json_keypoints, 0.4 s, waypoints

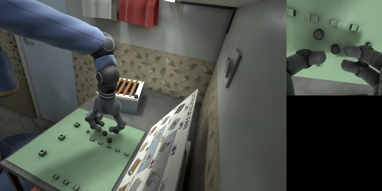R 395 -817 39, 1 9 -100, -61 79 7, 27, tips 0 -26 159, 15 24 160, -15 24 160. Base. Camera 143 -1279 521, 60 62 -50, 76 -65 11
{"arm": {"points": [394.2, -828.0, 158.2, 409.4, -835.2, 37.1, 380.8, -797.9, 40.4], "thumb": [0.0, -25.8, 158.8], "index": [15.2, 23.8, 159.9], "middle": [-15.2, 23.9, 160.4]}, "base": [0.0, 0.0, 0.000]}

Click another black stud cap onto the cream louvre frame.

{"arm": {"points": [393.3, -828.4, 135.4, 408.6, -836.7, 14.3, 380.2, -799.0, 17.4], "thumb": [0.0, -25.8, 158.7], "index": [15.2, 23.1, 159.7], "middle": [-15.2, 23.7, 160.2]}}
